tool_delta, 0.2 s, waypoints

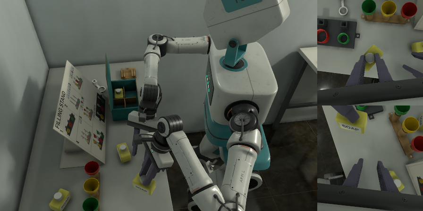R -70 918 631, -16 90 -41, -94 0 35, 40. L -46 872 501, -32 94 -13, -38 0 93, 27. Base. Camera 1041, 0 71 70, 100 0 0

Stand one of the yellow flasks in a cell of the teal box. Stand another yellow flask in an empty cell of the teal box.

R499501500 L500501500500500500494 B488501454
